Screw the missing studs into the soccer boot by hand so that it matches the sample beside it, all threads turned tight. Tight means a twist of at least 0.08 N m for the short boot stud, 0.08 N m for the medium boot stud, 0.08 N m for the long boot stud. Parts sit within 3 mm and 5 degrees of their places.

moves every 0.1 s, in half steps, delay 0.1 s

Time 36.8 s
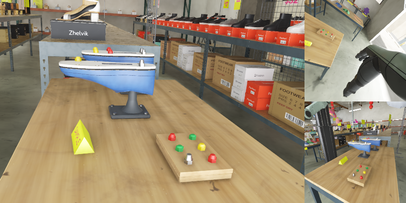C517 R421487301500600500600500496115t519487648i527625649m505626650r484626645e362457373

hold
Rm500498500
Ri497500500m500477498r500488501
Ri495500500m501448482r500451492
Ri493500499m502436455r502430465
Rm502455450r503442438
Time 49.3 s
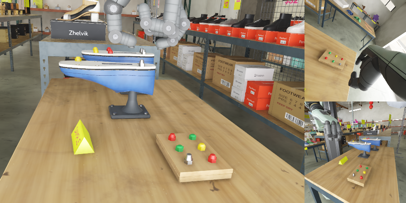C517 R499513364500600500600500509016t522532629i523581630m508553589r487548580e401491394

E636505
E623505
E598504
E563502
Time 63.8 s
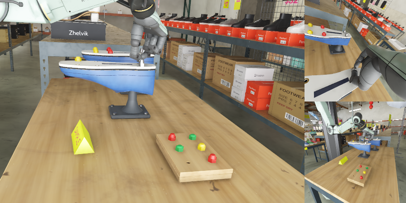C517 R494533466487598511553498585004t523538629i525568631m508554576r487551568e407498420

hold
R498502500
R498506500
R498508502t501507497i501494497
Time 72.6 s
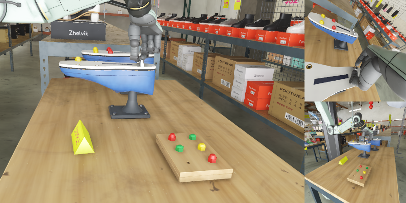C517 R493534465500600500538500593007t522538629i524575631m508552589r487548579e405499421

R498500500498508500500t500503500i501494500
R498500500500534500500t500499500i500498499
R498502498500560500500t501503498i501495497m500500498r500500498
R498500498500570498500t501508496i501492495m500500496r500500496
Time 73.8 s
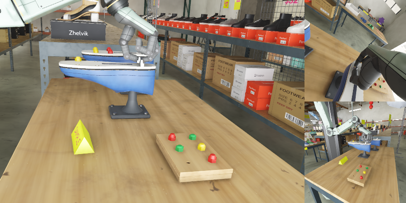C517 R493534464500600501600500502002t523540628i525570632m508553580r487549571e389504425

R498502502500570500500
R498500502498574502500m500501498r500501498
R498500502498578502500
R498500502498562500500
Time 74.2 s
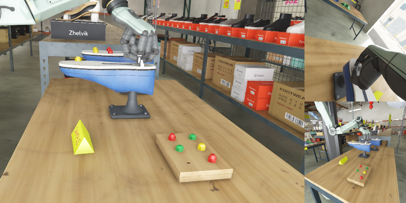C517 R492534464500600500587500451002t523540628i524570631m508553577r487550568e394502432

R500500502498530500500
hold
hold
R500498502500498500500t501507497i502492495r500501500
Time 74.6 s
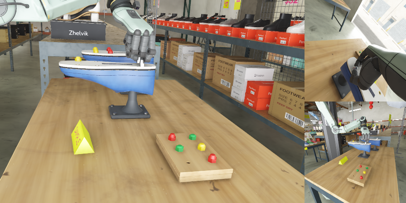C517 R492534464500600500570500428002t523540628i524570632m508554576r487551567e399499437

R502496502500492500500t500502499i500497499
R502494500500464502500t500499500i500501500r500499500
R502496500502434500500r500499500
R502498498502424500500t500499500
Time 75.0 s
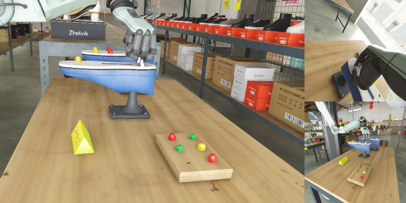C517 R492534464499600500578500438003t523540629i524570632m508554576r487551567e397500435

R502500498500426500500t500498500i500501500
R502502500500428500500t500496500i499503500
R502502500502432500500i499504500
R502500500502434500500t500499500i500504499m500499503r500499502
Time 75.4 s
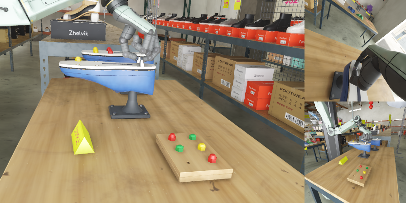C517 R493533464499600499599501490006t523538628i524572632m508554576r487550567e390503426

R502500500502434500500t500501500m500499507r500499506
R502500500502434500500m500498509r500499506
R502500500502436500500m500499508r500499507
R502500502502434500500m500500506r500499506
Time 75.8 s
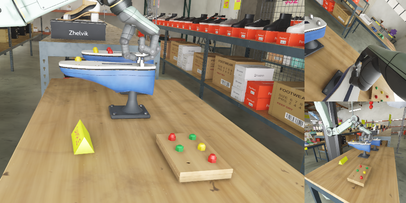C517 R493533464499600499592501540008t523537628i524576631m508552583r487549572e391504422

R502500502502432500500i500499500r500499505
R500500500502430502500m500501502r500500503
R500500502502426502500
R500500502500438500500
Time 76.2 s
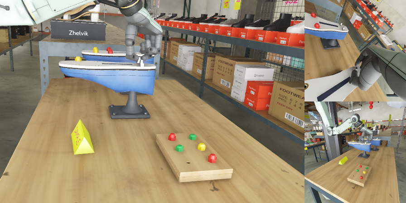C517 R493533465500600500559500580008t523537628i524576631m508552588r487548579e399501421

R500500500500470500500m500500501
hold
R498498500500500502500
hold
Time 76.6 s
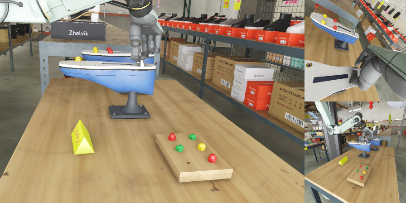C517 R493534465500600500535500594008t523537628i524575631m508552589r487548579e406499421

hold
R500506500t499502500i500497500
R500508500500502500500t499504500i500495500
R498504498500504500500t500504500i501495500
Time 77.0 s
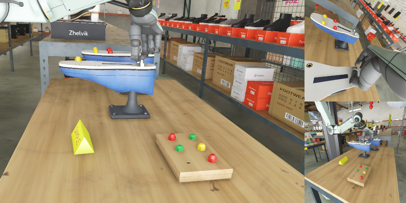C517 R493534465500600500535500594007t522538628i524575631m508552590r487548579e406498421

R498502498500508500500t500498500i500495500
R500502500500534500500t500499500i500498499
R500502498500562500500t501503498i501495497m500500497r500500498
R498500496500572500500t502509496i502493495m500499496r500500496
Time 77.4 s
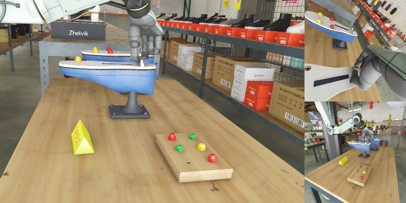C517 R493534465499600500546500589004t522538628i524570631m508552590r487548579e403500421

R496500496500570498500t502510496i502491496
R496500498498568498500i502490495m500500496r500500496
R496500500498566500500m500500496r500500497
R496500500500566500500m500500496r500500497
